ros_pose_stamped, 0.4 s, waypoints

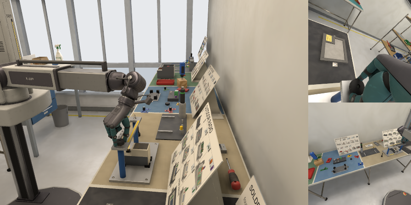R 673 -272 169, 3 -1 -100, -61 -79 -1, 10, tips 15 25 122, 15 66 123, 7 33 70, -7 29 64, -17 31 57. Base. Camera 914 -994 587, -14 93 -34, 99 13 -3
pose: {position: {x: 0.6730, y: -0.2724, z: 0.1688}, orientation: {x: 0.946, y: -0.323, z: 0.014, w: 0.001}}
gripper: {position: 0.0097}
thumb: {thumb_x: 0.0152, thumb_y: 0.0245, thumb_z: 0.1218}
index: {index_x: 0.0153, index_y: 0.0656, index_z: 0.1227}
middle: {middle_x: 0.0070, middle_y: 0.0328, middle_z: 0.0701}
ring: {ring_x: -0.0075, ring_y: 0.0289, ring_z: 0.0640}
little: {little_x: -0.0167, little_y: 0.0306, little_z: 0.0565}
base: {forward: 0.0000, left: 0.0000, turn_left: 0.000}

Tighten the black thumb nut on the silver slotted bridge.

pose: {position: {x: 0.6726, y: -0.2724, z: 0.1687}, orientation: {x: 0.946, y: -0.324, z: 0.014, w: 0.002}}
gripper: {position: 0.0000}
thumb: {thumb_x: 0.0161, thumb_y: 0.0380, thumb_z: 0.1182}
index: {index_x: 0.0168, index_y: 0.0520, index_z: 0.1200}
middle: {middle_x: 0.0070, middle_y: 0.0325, middle_z: 0.0705}
ring: {ring_x: -0.0078, ring_y: 0.0292, ring_z: 0.0624}
little: {little_x: -0.0160, little_y: 0.0306, little_z: 0.0573}
base: {forward: 0.0001, left: 0.0000, turn_left: 0.000}
